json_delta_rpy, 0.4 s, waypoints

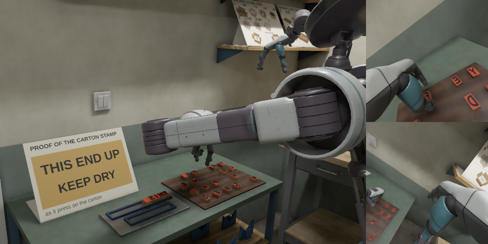R 562 -387 1369, 0 0 -100, 100 0 0, 119, tips 21 -14 152, 30 130 154, 6 130 155. L 702 -78 911, 0 1 -100, -100 -3 0, 29, tips 22 -24 153, 22 -92 155, 9 -55 93. Base. Camera -314 978 1500, 72 -65 -26, -66 -75 4

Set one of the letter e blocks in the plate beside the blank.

{"right": {"position": {"x": -0.1, "y": -0.1, "z": -0.4}, "rotation": {"roll": 0.2, "pitch": -0.1, "yaw": 0.0}}, "left": {"position": {"x": 16.1, "y": -86.9, "z": -28.9}, "rotation": {"roll": -0.3, "pitch": -0.5, "yaw": 0.6}, "thumb": {"thumb_x": 0.1, "thumb_y": -0.1, "thumb_z": 0.0}, "index": {"index_x": -0.4, "index_y": -0.6, "index_z": 0.0}, "middle": {"middle_x": 0.0, "middle_y": 0.0, "middle_z": 0.2}}, "base": {"forward": -0.1, "left": -0.2, "turn_left": 0.0}}
